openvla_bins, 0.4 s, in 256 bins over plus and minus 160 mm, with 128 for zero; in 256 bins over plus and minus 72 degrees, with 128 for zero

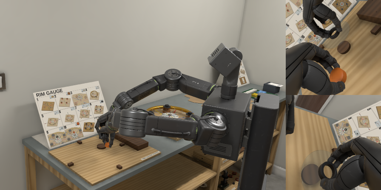R -200 192 1602, -7 95 31, -100 -6 -3, 29, tips 13 17 104, 20 60 105, 5 58 105, -8 33 50, -18 33 45. L -165 232 1488, -7 95 31, 58 30 -76, 22, tips 13 -21 104, 20 -56 105, 5 -56 105, -8 -34 50, -18 -33 45. Base. Camera 787, 7 -95 -31

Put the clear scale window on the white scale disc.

130 120 127 128 128 128 46 128 131 127 128 127 127 128 128 128 128 129 127 128 128 127 133 121 124 128 126 127 24 128 128 128 128 128 128 128 128 128 128 127 127 128 127 128 128 128 128
